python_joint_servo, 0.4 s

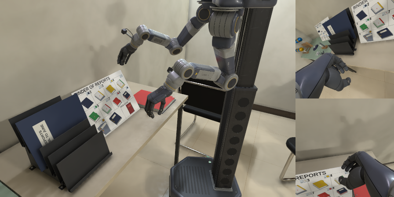R joints 27 44 -60 92 7 -89 104, 595 -130 336, 35 38 -86, 56 -82 -14, 22, tips 15 28 125, 21 65 125, 4 65 125, -12 66 121, -28 68 109. L joints 57 -20 -25 125 4 -72 -21, 351 299 242, 0 0 -100, -97 -26 0, 20, tips 15 -29 124, 21 -64 126, 4 -64 125, -12 -65 122, -28 -67 109. Torso joints 759. Base. Camera 312 1103 739, 8 -88 -47, -100 -9 -1
right.servo_j([0.469, 0.776, -1.056, 1.604, 0.128, -1.548, 1.811])
right.gripper.move(0.022)
right.move_thumb(0.015, 0.028, 0.125)
right.move_index(0.021, 0.065, 0.125)
right.move_middle(0.004, 0.065, 0.125)
right.move_ring(-0.012, 0.066, 0.121)
right.move_little(-0.028, 0.068, 0.109)
left.servo_j([0.996, -0.340, -0.435, 2.183, 0.077, -1.261, -0.367])
left.gripper.move(0.020)
left.move_thumb(0.015, -0.029, 0.124)
left.move_index(0.021, -0.064, 0.126)
left.move_middle(0.004, -0.064, 0.125)
left.move_ring(-0.012, -0.065, 0.122)
left.move_little(-0.028, -0.067, 0.109)
torso.move(0.759)
base.move(0.000, 0.000, 0.000)

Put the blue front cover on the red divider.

right.servo_j([0.257, 1.027, -1.029, 1.224, 0.229, -1.381, 1.663])
right.move_thumb(0.015, 0.029, 0.125)
right.move_index(0.021, 0.064, 0.125)
right.move_middle(0.004, 0.064, 0.125)
right.move_ring(-0.012, 0.065, 0.121)
right.move_little(-0.028, 0.067, 0.109)
left.servo_j([0.996, -0.342, -0.433, 2.183, 0.079, -1.259, -0.369])
left.gripper.move(0.019)
left.move_thumb(0.015, -0.030, 0.124)
left.move_index(0.021, -0.065, 0.126)
